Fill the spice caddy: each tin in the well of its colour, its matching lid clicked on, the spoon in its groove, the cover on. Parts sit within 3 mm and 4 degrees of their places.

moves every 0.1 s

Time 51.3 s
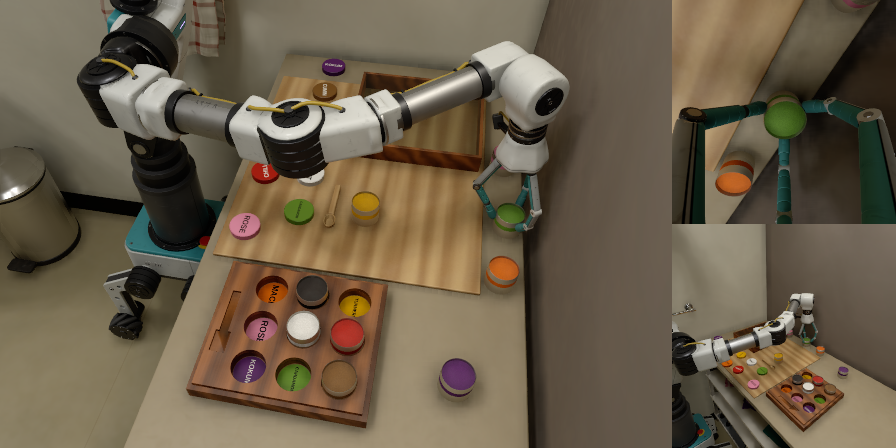C551 R580706424510600498598490484047t500471698i527516699m474515699e482646414

R490466495t500534488i457475480m543475480
R481459488500501500500t500531490i459475482m540475482e489481488
R468461477500502500500t500530491i460476483m539475483
R458468469500503500500t500529491m538475483
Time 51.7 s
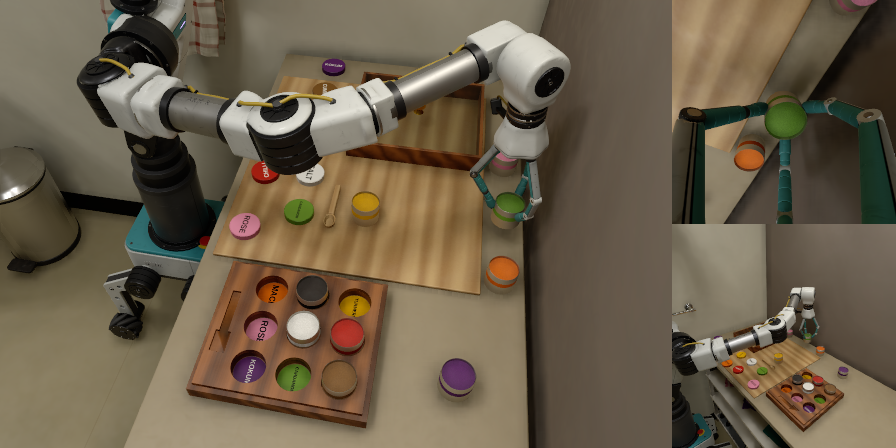C551 R577696421510599498598490483047t500472698i527516699m475516699e478640409

R451478463500503500500
R448486461500503500500t500528491i461477484m538476484
R447492460500503500500
R447495460500503500500e455503457
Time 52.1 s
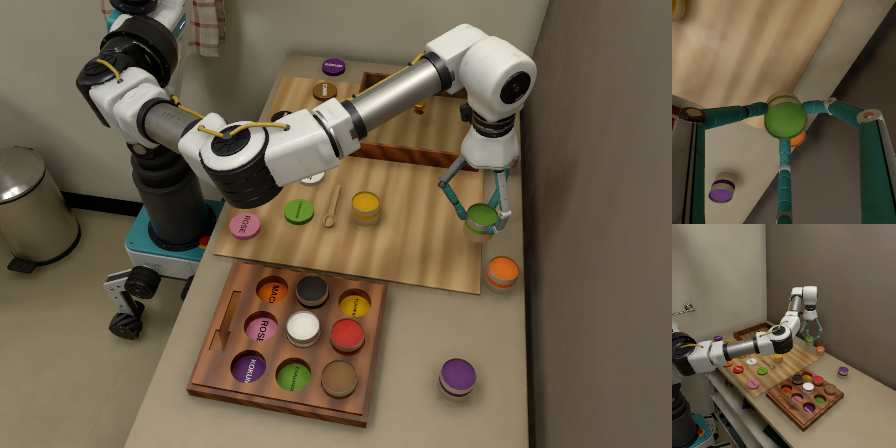C551 R561689408511599497597489480047t500472698i527516699m475516699e463640391

R447496460500503500500
R447497460500503501500
R446498460500503501500
R447498460500503501500t500529491i461476483m538475483
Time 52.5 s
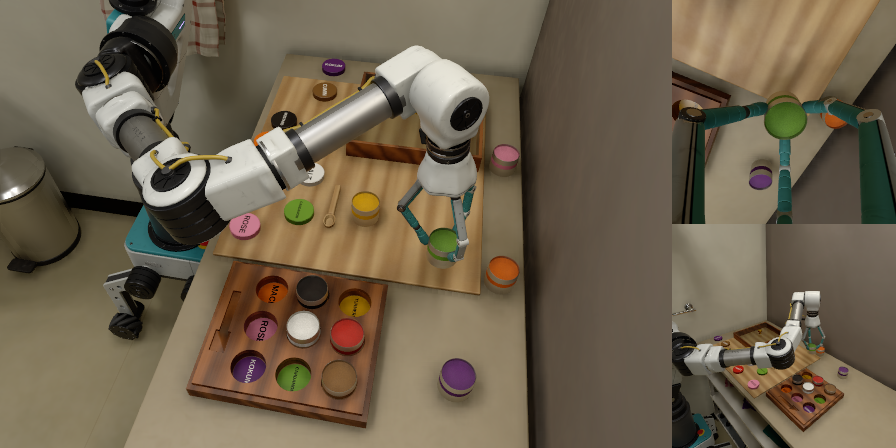C551 R541688392511599497596489476047t500472698i527516699m475516699e446642377

R447498460500504500500
R447498460500504500500
R447498460500504500500e449508480
R447498460500503500500
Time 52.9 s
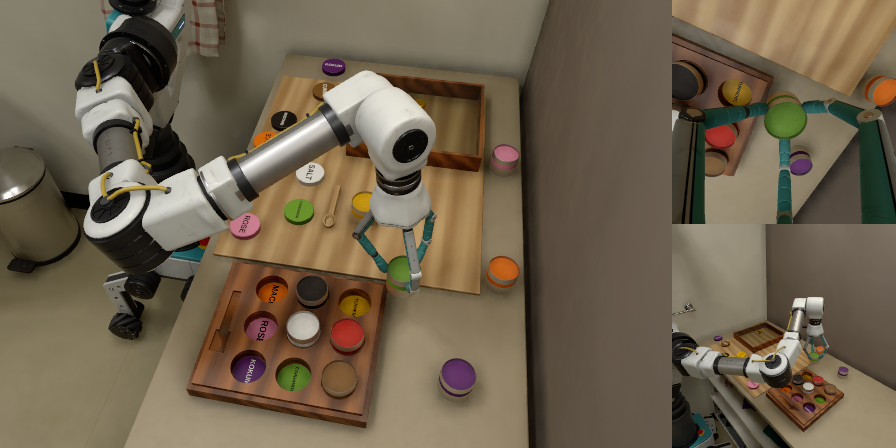C551 R523688377511599497595488471047t500472698i526516699m475516699e428645368

R447497460500503500500
R447499460500503501500
R447498460499503501500
R447498460499503501500
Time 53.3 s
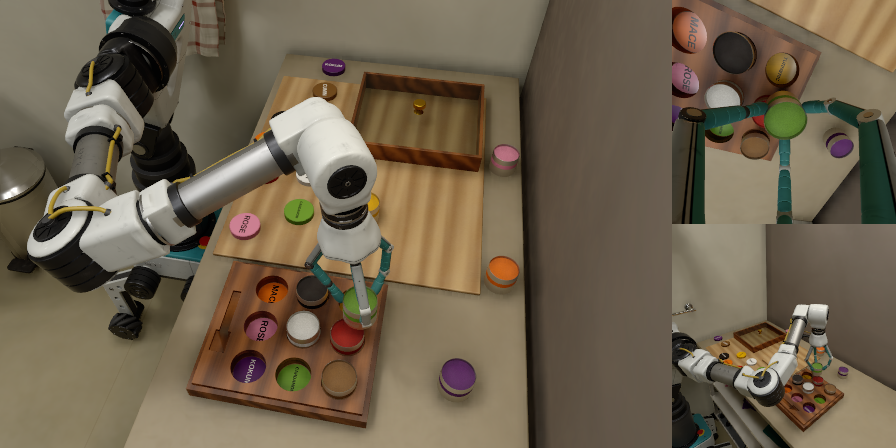C551 R507688365511599496594488468047t500472698i526516699m475516699e410649364

R448499461499503500500
R450500461500503500500
R454503465
R461505471500502500500
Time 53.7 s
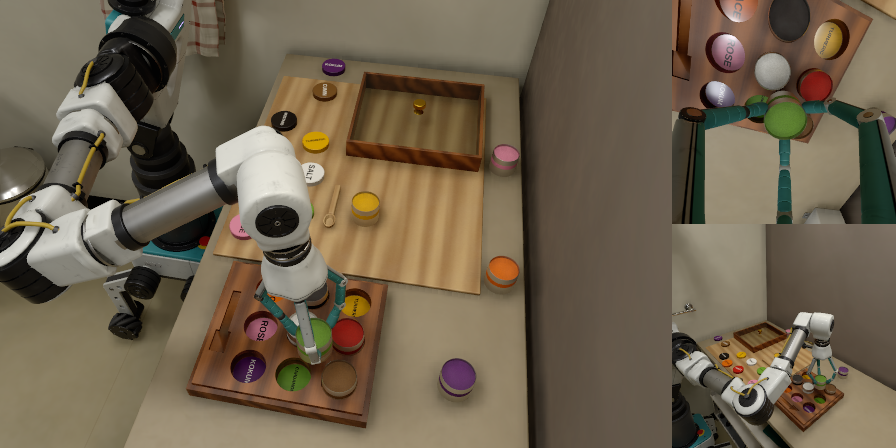C551 R488689349511599496593488465047t500472698i526516699m475516699e395653362

R474513482
R487518492
R496516498
hold
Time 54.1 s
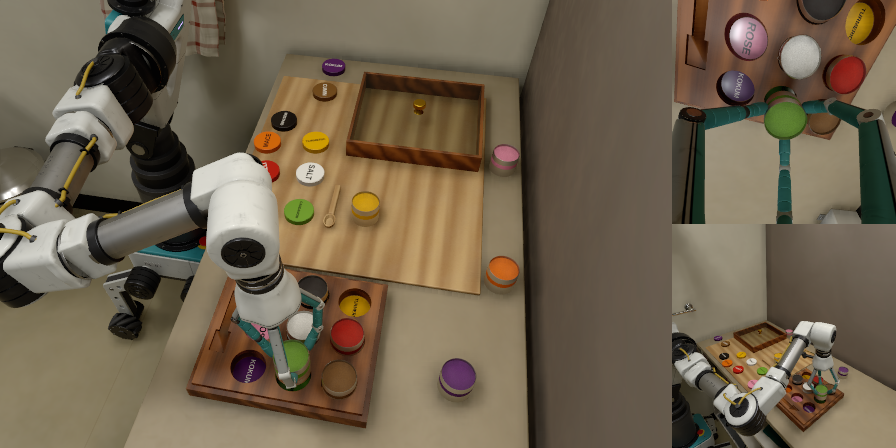C551 R481694344511599496593488464047t500472698i526516699m475516699e388656363

hold
R499498502
R499498502i460476482m539475483
hold
R498501501501500501500
R498503501
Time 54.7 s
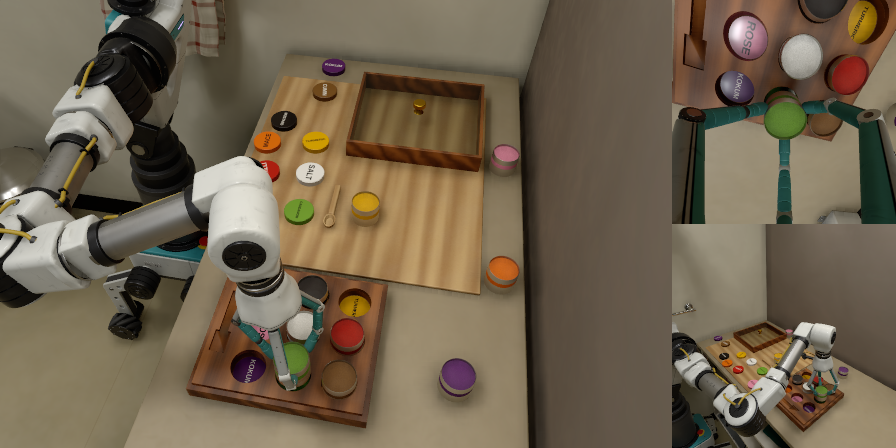C551 R481695344511599496593488464047t500471698i526516699m474516699e388656363

R498506501
R499508502
R499509502
R499510502
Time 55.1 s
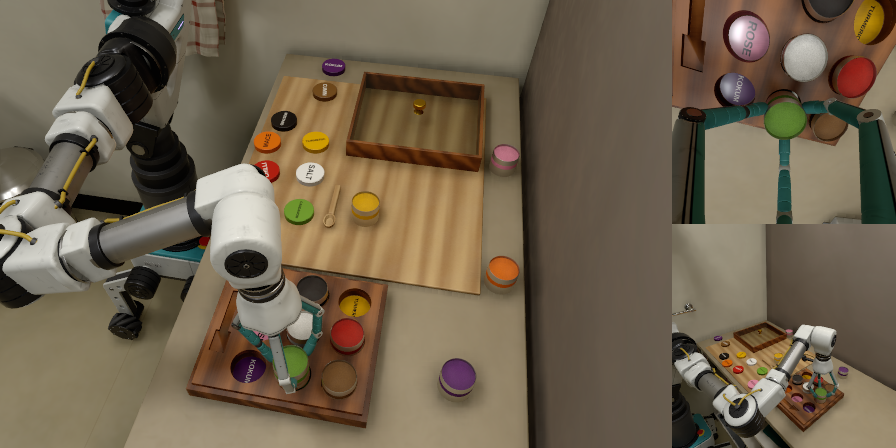C551 R481698344510599496593489464047t500471698i526516699m474516699e388656363

R499512501
R499512501
R499509501
R499505502t500523494i469481488m531481488
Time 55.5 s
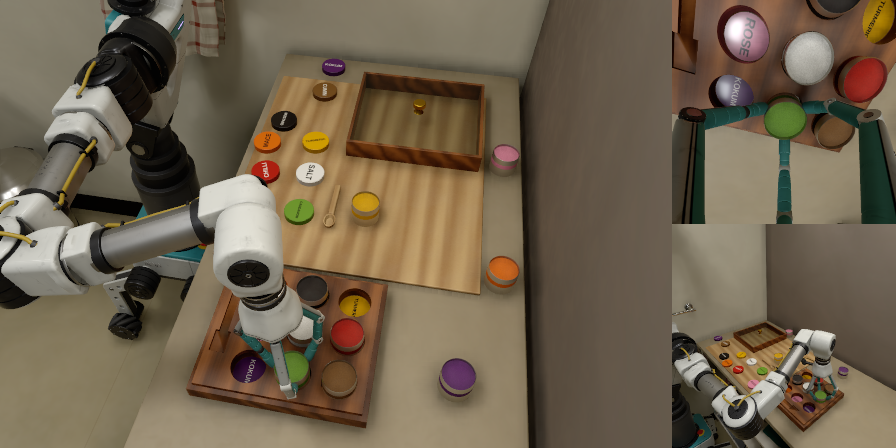C551 R481702344510599496593489464047t500471698i526516699m474516699e386657363

Rt500508498i489493497m511493497
Rt500499500i501500500m499500500
Rt500499500i501501500m499500500
R500499501t500499500i501501500m499501500
Rt500498500i501501500m499501500
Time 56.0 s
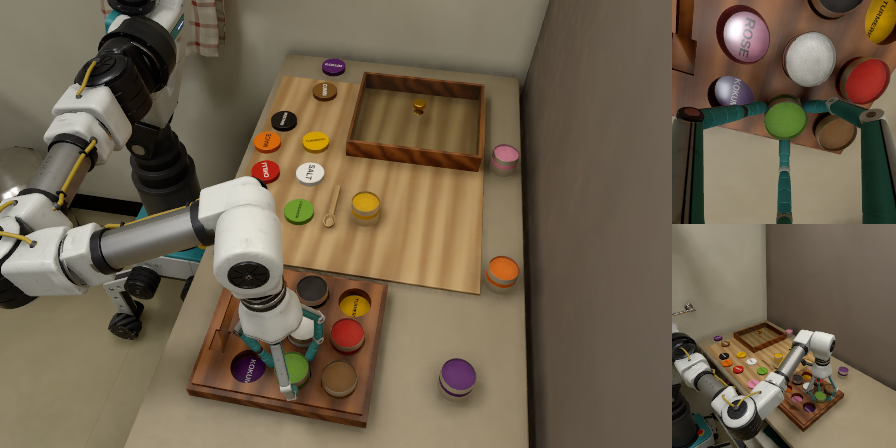C551 R481703344510599496593489464052t500469698i529518699m472517699e386657363

Rt500495500i504502500m495503500
R499499501t500494501m495502500
hold
hold
Ri501500501
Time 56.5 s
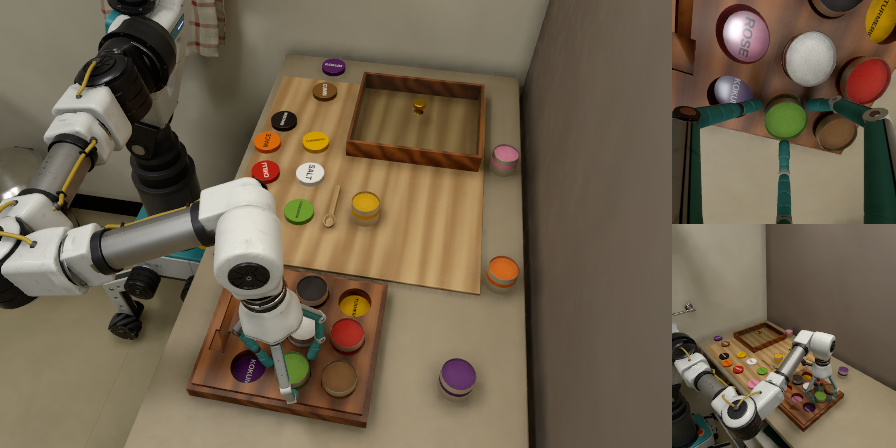C551 R481704344510599496593489464063t500462699i533520700m467519699e386657363

Rt500499500
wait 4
R500498502
hold
hold
R500483501t500502500i496497499m503498500
R502471504501501500500t500512498i484490496m515491497
R513468517t500504500i495496499m505497500
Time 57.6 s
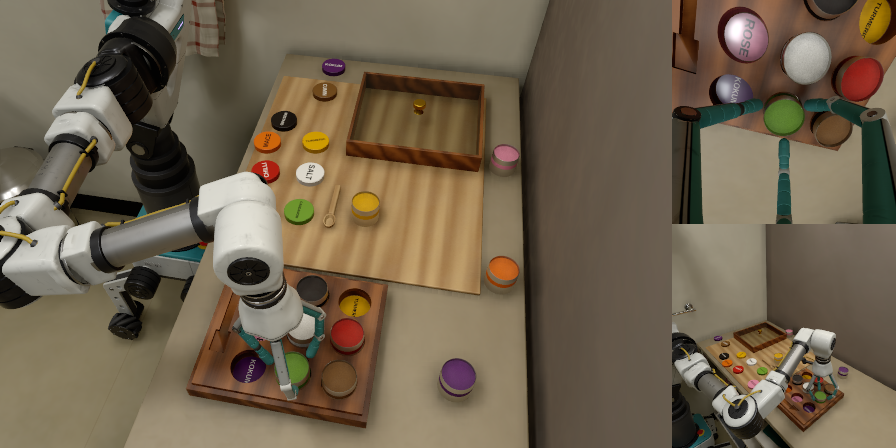C551 R481700344510599497593489464052t500466699i527516698m472516698e387656363

R526477532t500497501i505503501m496502501
R537488544500501500500e534490498
R542494550500502500500e537487499
R543496552e539488502
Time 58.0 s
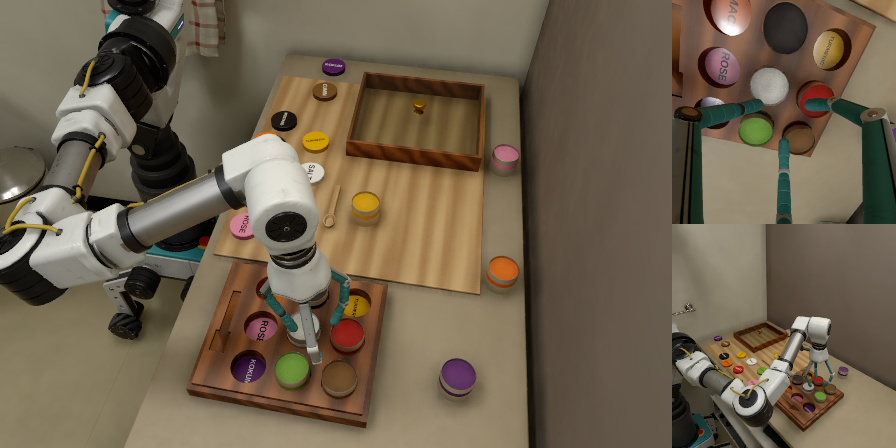C551 R492694357510599497592490462060t500463700i532518699m469518699e398653362

R544497552501502500500e541489503
R544498552501502500500
R544499552
R543499552501502499500
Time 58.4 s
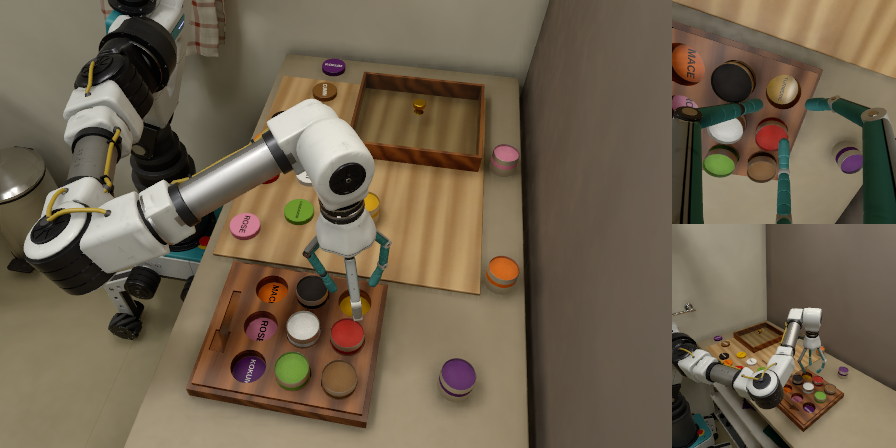C551 R507694374509600497591490460061t500463700i532519699m468518699e413649364

R543499552501502499500
R543499552501503499500
R543498552e548490517
R543499552501502499500e549491520
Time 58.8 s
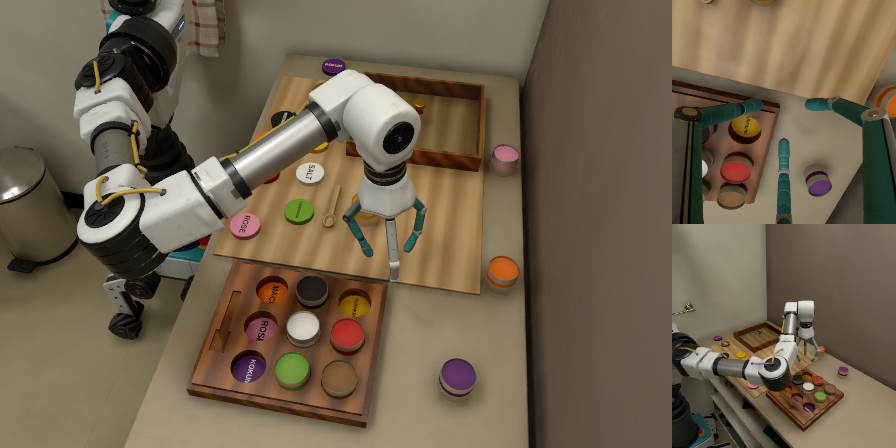C551 R522694392510600498590490457061t500463700i532519699m468518699e430646369

R543498552501502499500e549491523
R543499552501502500500e548491526
R544499552501503500500
R544499552
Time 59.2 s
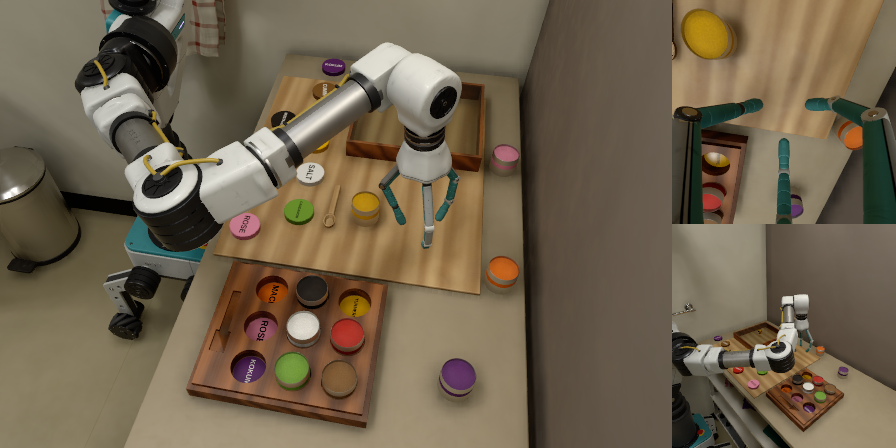C551 R538694409509600499589491455061t500463700i532519699m468518699e447642378

R543499552501502499500
R543499552500502499500
R543498552500502499500
R543498552500503499500e542496545
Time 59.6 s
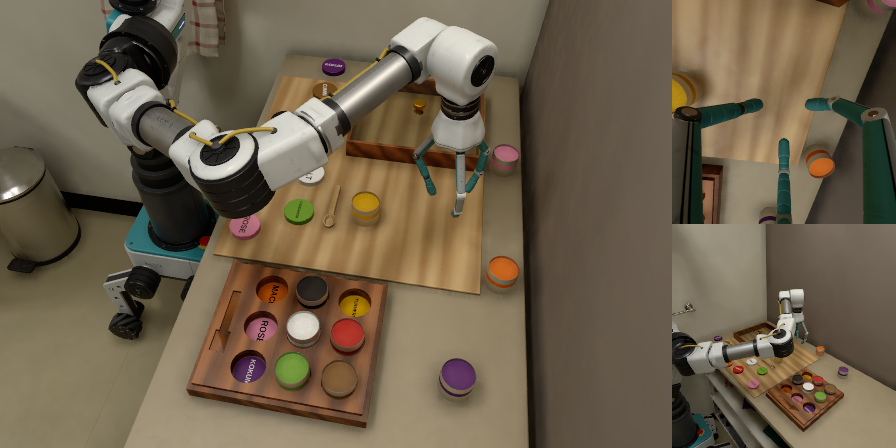C551 R551694425509600499588492453061t500463700i532519699m468518699e464641391

R543499552e541496549
R543499551501502499500e538497552
R543499552501502499500e538499558
R542500551
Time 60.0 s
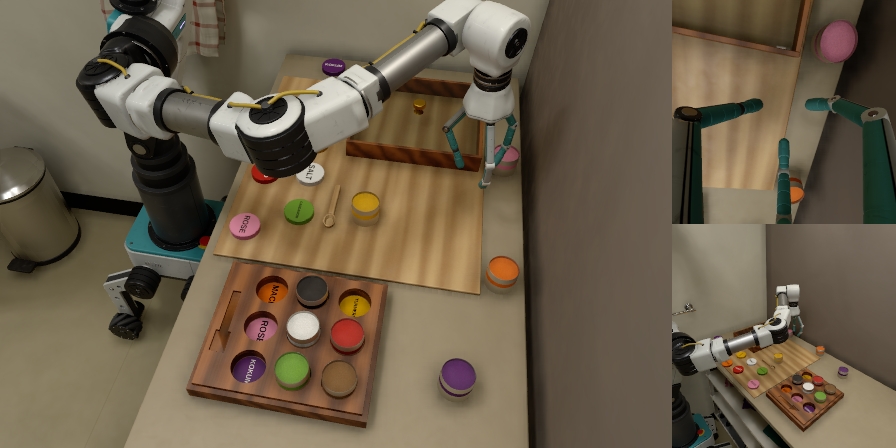C551 R568694445509600500586492450061t500463700i532519699m468518699e478639410

R541501550500502499500
R537503545
R533504539
R524507530
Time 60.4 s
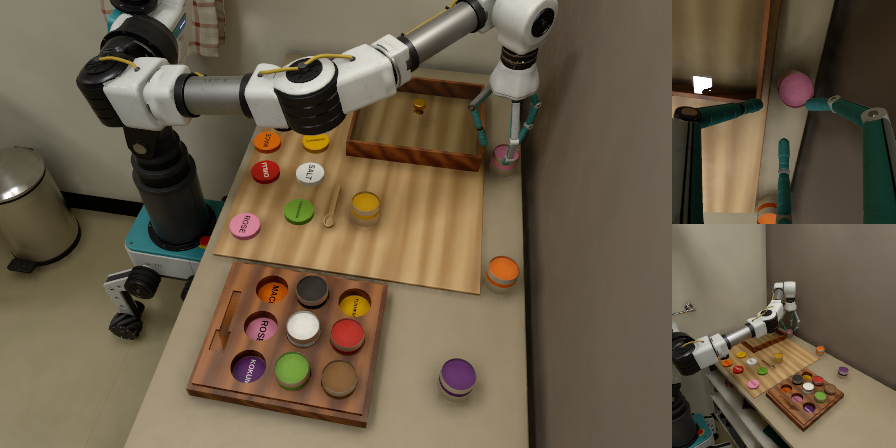C551 R582695460509600500585492448061t500463700i532519699m468518699e488639433

R516511521500501499500
R508509511
hold
R499500502500500499500
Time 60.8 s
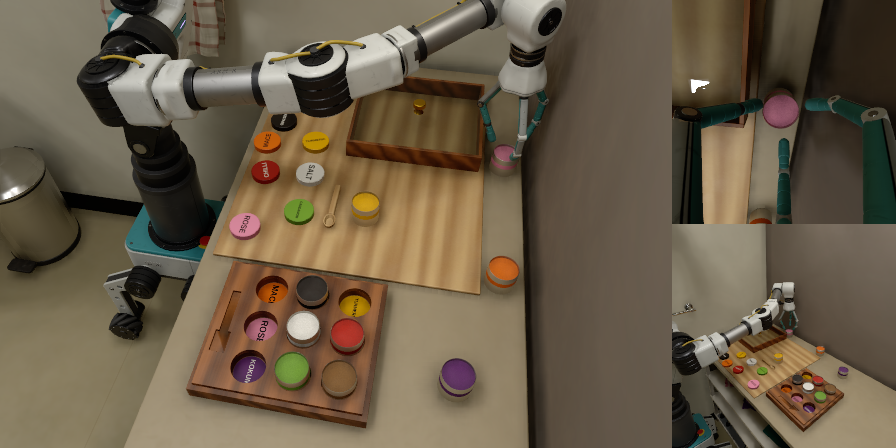C551 R587699466509600500585492448061t500463700i532519699m468518699e491641443

hold
hold
hold
hold
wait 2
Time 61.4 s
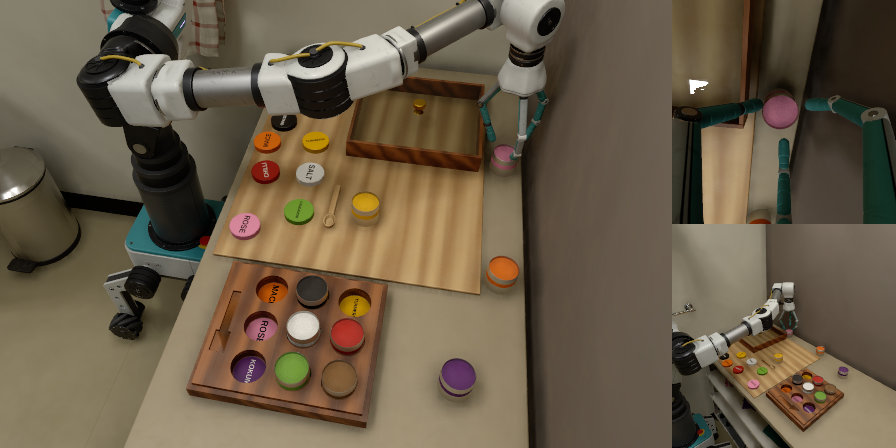C551 R587699466510600500585492448061t500463700i532519699m468518699e491641442

R497499500
hold
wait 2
R498499502
hold
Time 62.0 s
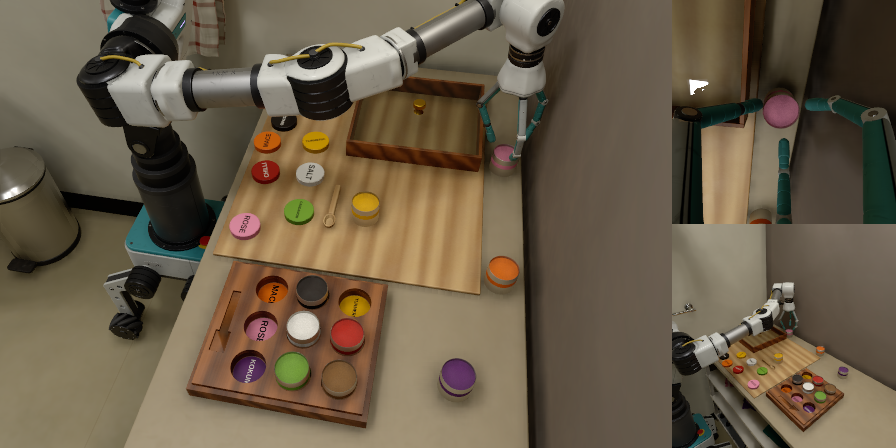C551 R586699466510599500585492448061t500463700i532519699m468518699e490641441

R498502501
R497508501
R497514501
R497517501
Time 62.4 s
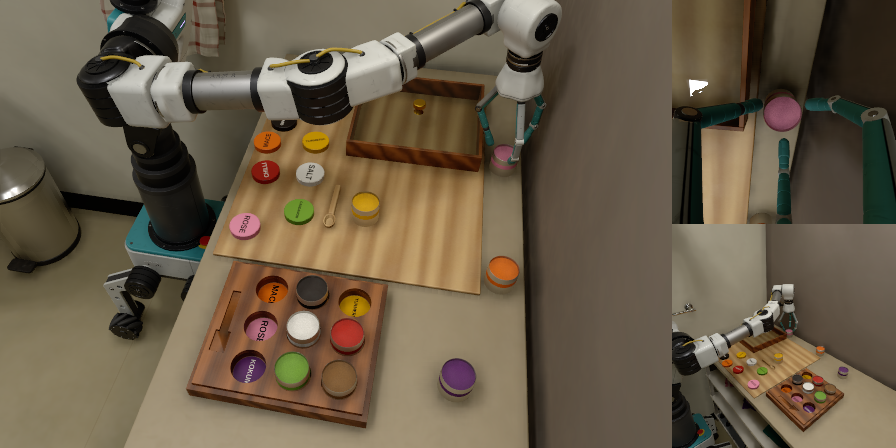C551 R586702466510599500585492448061t500463700i532519699m468518699e490643440

R498515501t500505500i496497500m504498500e501507499
R498511501
R499506500t500505500i496497500m504498500
Rt500505499i494497499m506496499
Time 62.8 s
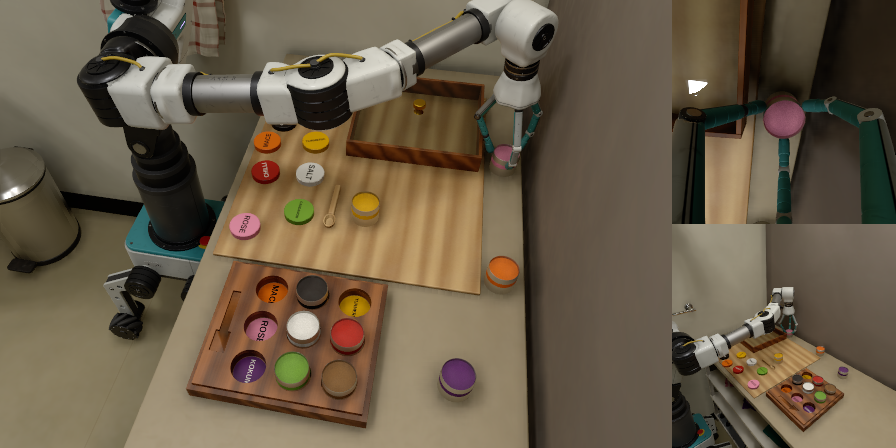C551 R586706466510599500585491448052t500468700i528516699m472516699e490644438

R498501501t500523493i471484490m529483490
Rt500540485i452472477m548472477
R498494501t500542484i448470474m551470474
R499483501t500536487i452472477m547472477
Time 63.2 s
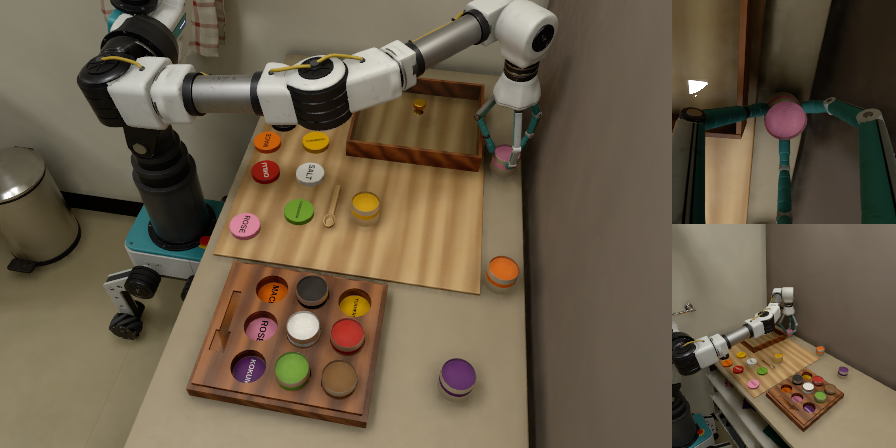C551 R586706466510600500585492448046t500473698i526515699m474516699e490645438

R496469499t500532489i456474480m544474480
R490457495t500530490i458476482m542475482
R478456485t500529491i460477483m540476483
R465464473e480483449
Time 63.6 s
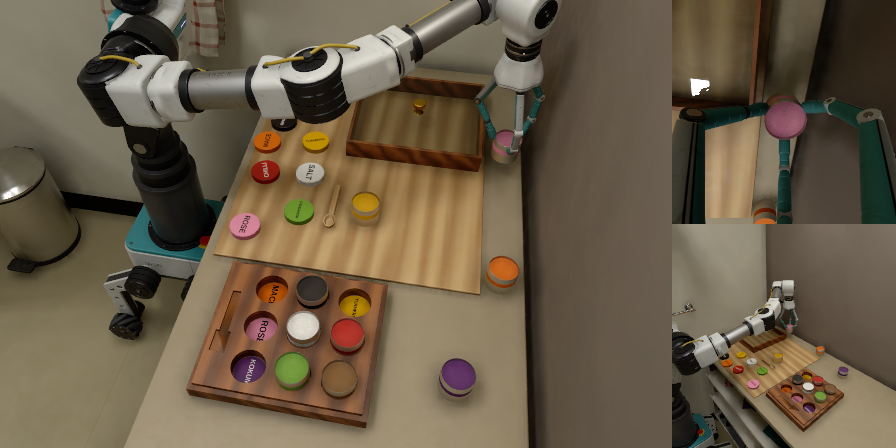C551 R584694464510599500585491448046t500472698i527516699m474516699e489639436

R453476463t500528491m540477483
R447486458
R445492457
R445496457e461503437
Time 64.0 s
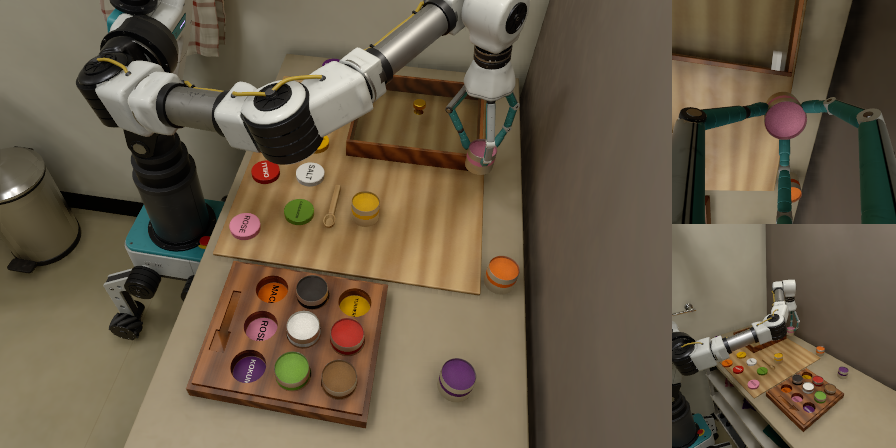C551 R565688448511599500585491448047t500472698i527515699m474516699e478636411

R445497457e458503442
R445498457
R445498458
R445498457
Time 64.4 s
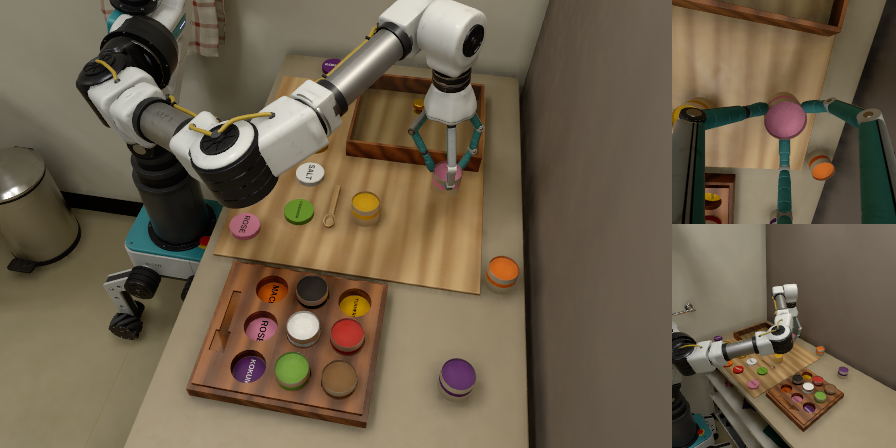C551 R546688432511599500585491448047t500472698i527515699m474516699e462637391

R446498457500500500500
R446498457e447508461
R446498457
R445498457
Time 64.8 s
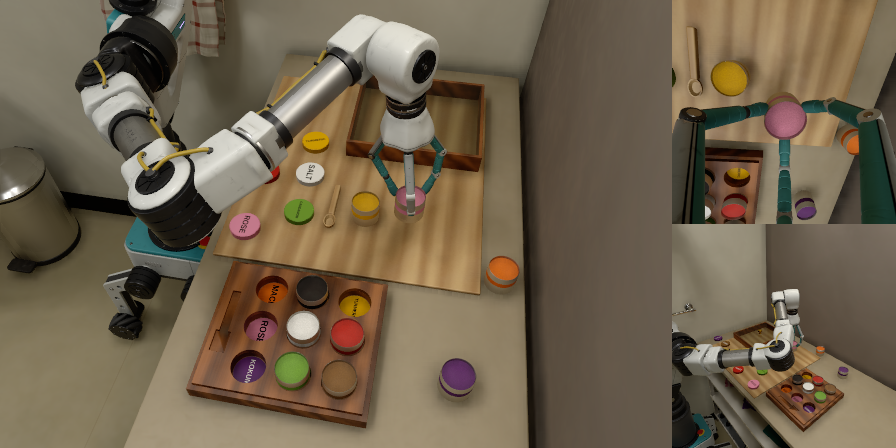C551 R528688417512599500585490448047t500472698i527515699m474516699e444640376

R445498457
R445498457499500501500t500527492i459478483
R446498457
R446498457
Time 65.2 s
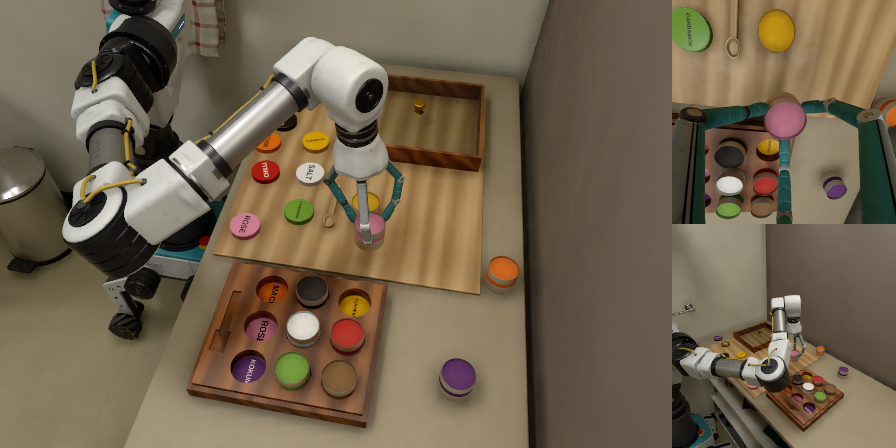C551 R509688401511599500585490448047t500472698i526516699m474516699e424645367

R446498457
R446498458
R445498458
R446498457i460479483m540478483
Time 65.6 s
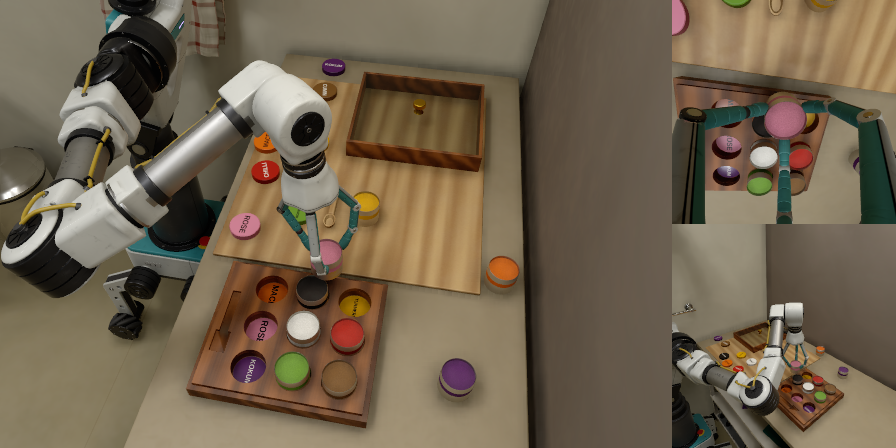C551 R491688386511599500585490448047t500472698i526516699m474516699e404650363

R446498457t500526492
R447499458
R450501461i460478483
R455503464
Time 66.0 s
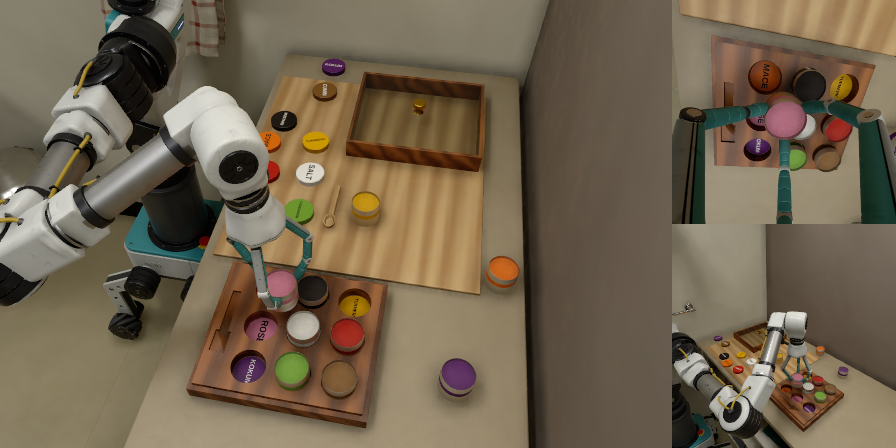C551 R473688371511599500585490448047t500472698i526516699m474516699e385656363

R465509473t500527492i459478482m541478482e465514505
R479517485e475512504
R491519495e485509503
R498512500
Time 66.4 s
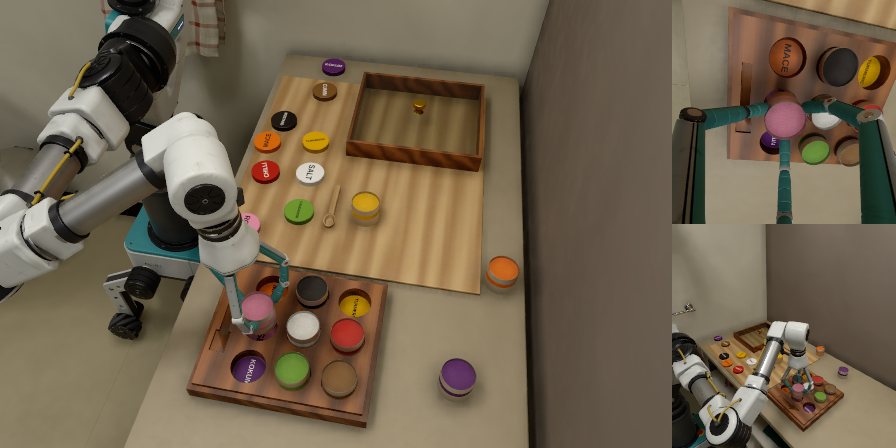C551 R466694365511599500585490448047t500472698i526516699m474516699e375660365

hold
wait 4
R500498502
R501498502
hold
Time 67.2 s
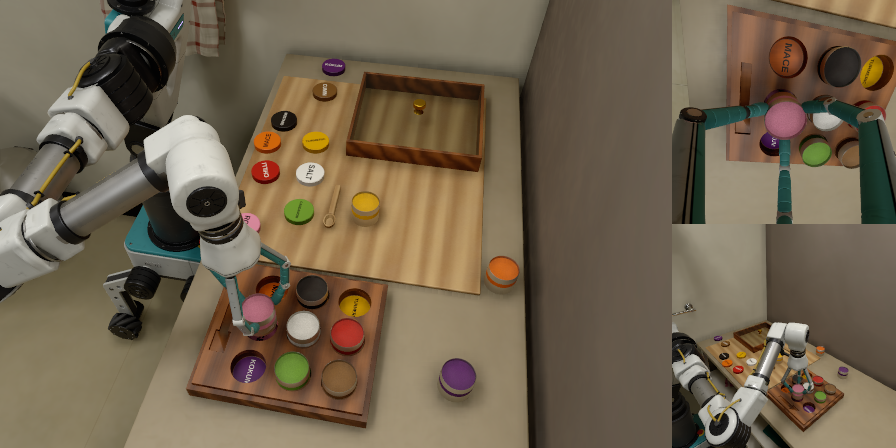C551 R467694365511599499585491448047t500472698i526516699m474516699e375660365

hold
hold
R498501501
R498503501
R498506501
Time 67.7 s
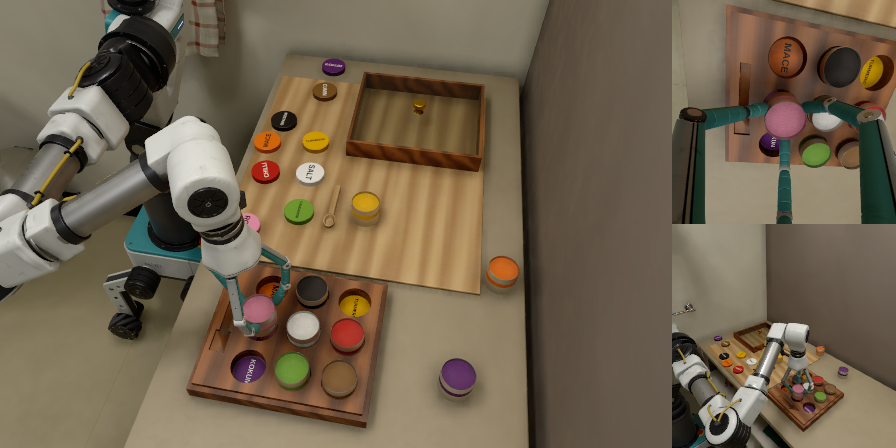C551 R467695365511599499585490448047t500472698i526516699m474516699e374660365

R498508501
R498510502
R499510502500500499500
R499511501
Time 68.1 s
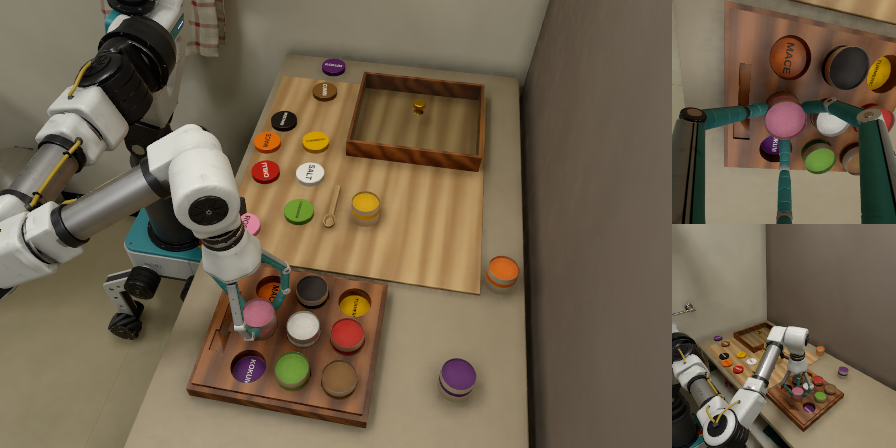C551 R466699366511599500585490448047t500472698i526516699m474516699e373660365

R499512501t500526493i458479483m541479483
R499509501
R499505502t500520495i468484488m532484488
R500501501t500507498i489494497m511494497
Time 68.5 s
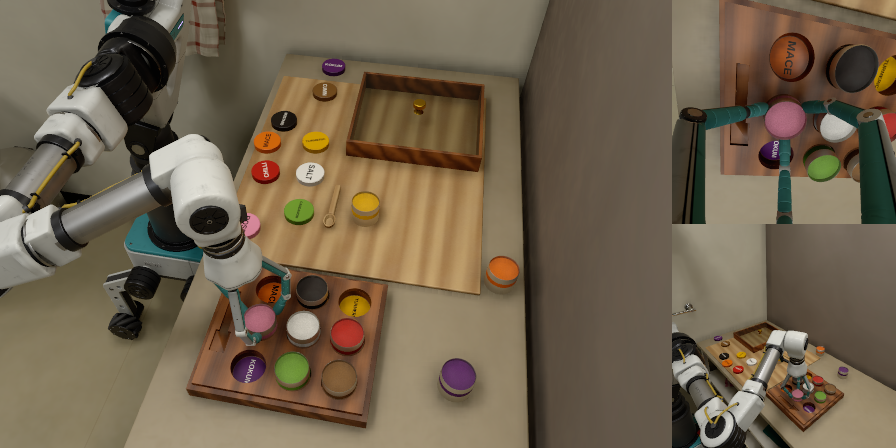C551 R466703365511599500585490448047t500472698i526516699m474516699e371661366

R500500501t500499500i501500500m499500500
Rt500499500i501500500m499500500
Rt500499500i501501500m499501500
Rt500498500i501501500m499501500
Rt500495500i504502500m496502500
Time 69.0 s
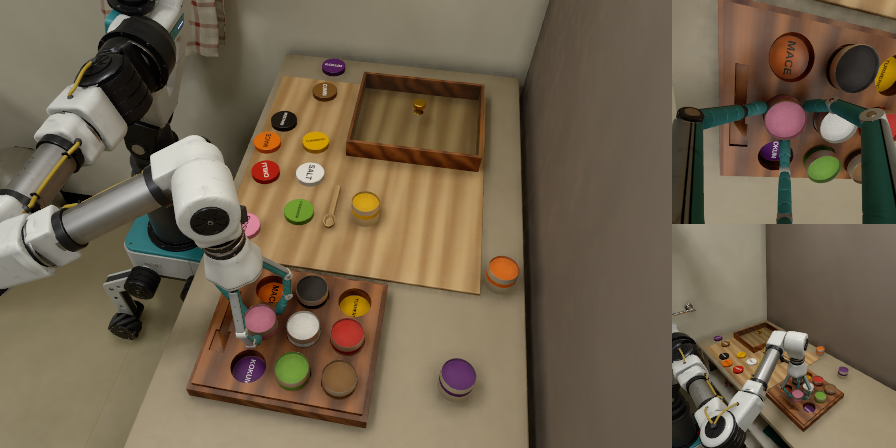C551 R467703365512599500585490448053t500469698i529517699m471518699e371661366

Rt500493501i504502500m496502500
hold
hold
Rm499500501
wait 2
R499483502t500498501i502501501m498500500
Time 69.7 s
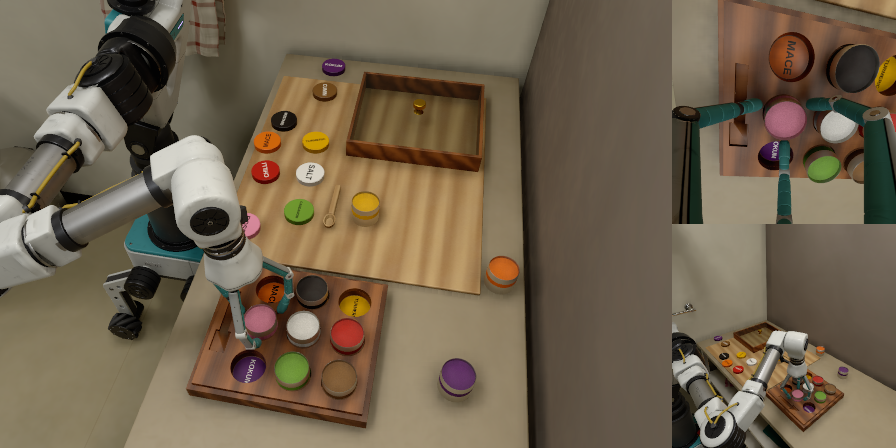C551 R467703365512599500585490448063t500462699i533519699m467520700e371661366

R502471501
R520469496499500500500
R540480490499500501500
R557491485
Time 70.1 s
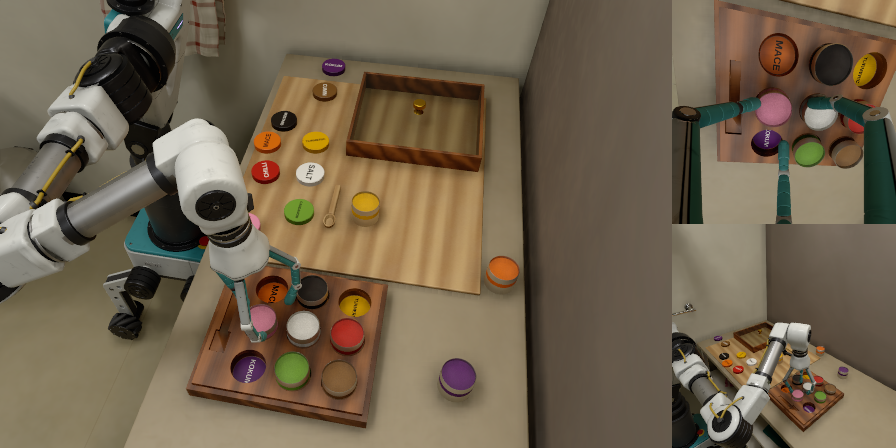C551 R472695364511599499585490448067t500460700i535520700m465520700e379658364

R564496483498500501500
R565498483
R566498483497500500500e562484500
R566499483
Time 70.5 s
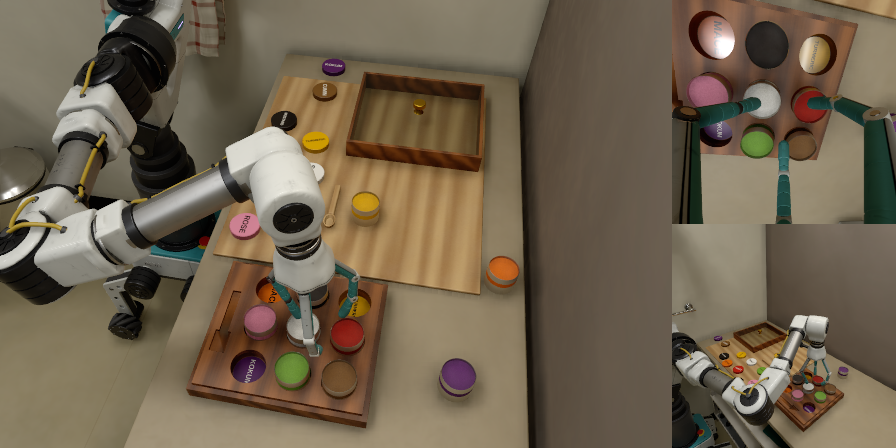C551 R494694358510600498585491448067t500460700i535520700m465520700e400653362

R566497483497500500500
R565498483
R565499483497500500500
R564500483e569488522
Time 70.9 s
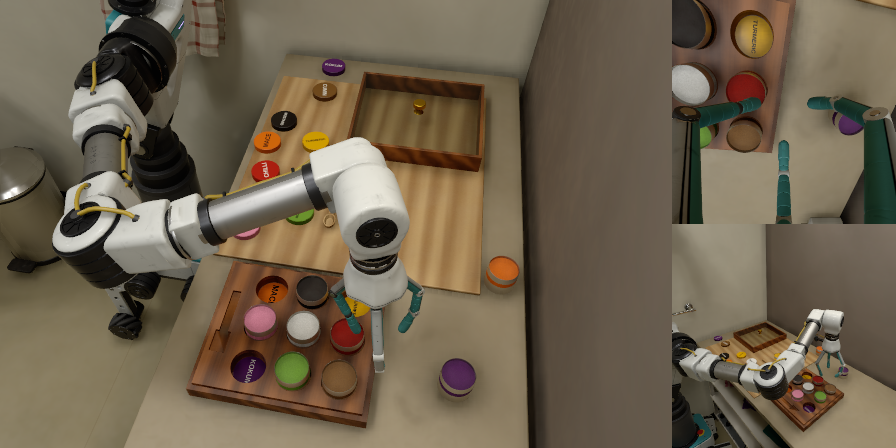C551 R518694351509600496585491448067t500460700i535520700m465520700e423648366

R562500484497501500500
R557501485
R550503487498500500500
R538508490
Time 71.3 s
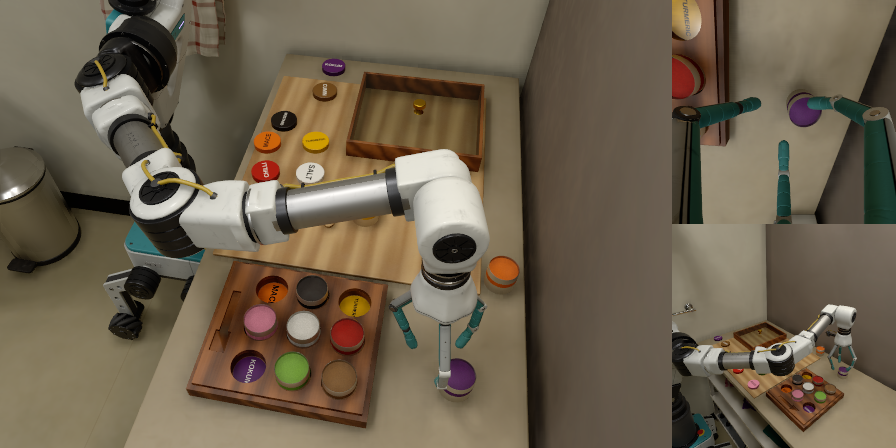C551 R538695345507600495585491448067t500460700i535520700m465520700e446644377

R526511493
R513509497
hold
R500500501
